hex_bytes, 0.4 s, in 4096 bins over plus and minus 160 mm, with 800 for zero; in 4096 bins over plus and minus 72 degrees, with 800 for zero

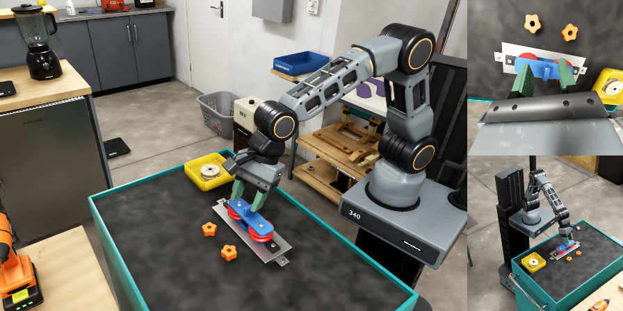R 32 488 587, -29 94 -20, -82 -13 56, 44. Base. Camera 598, 0 54 84, 100 0 0

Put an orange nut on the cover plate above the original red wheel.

97D7F788C87B78B2EB7DE800800800
